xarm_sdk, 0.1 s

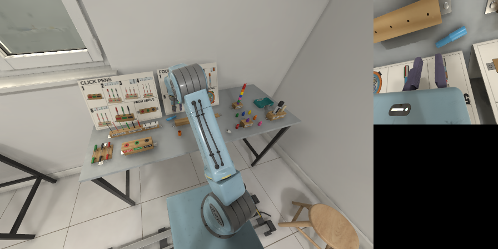R 641 54 79, -1 -1 -100, 3 100 -1, 27. Camera 16 162 610, 65 -19 -73, -28 -96 0
arm.set_servo_cartesian([640.8, 54.3, 78.7, -179.6, -0.3, 178.1])
arm.set_gripper_position(319)

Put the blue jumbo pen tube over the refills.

arm.set_servo_cartesian([640.9, 73.0, 74.7, -179.5, 0.2, 161.6])
